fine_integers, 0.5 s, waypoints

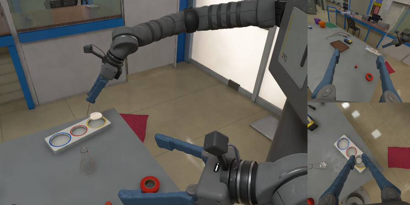R 721 -114 139, 54 10 -84, 17 -98 0, 20. L 467 339 285, 88 -37 -31, -36 -93 10, 124. Camera 426 659 644, 7 -83 -56, -100 -8 0
72092,-11363,13877,-29535,-2602,-8773,2030,46729,33868,28452,22990,-3424,16386,12400

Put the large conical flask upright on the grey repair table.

65038,-4262,14651,-29016,-4464,-8489,1106,46727,33870,28456,22991,-3424,16388,12400
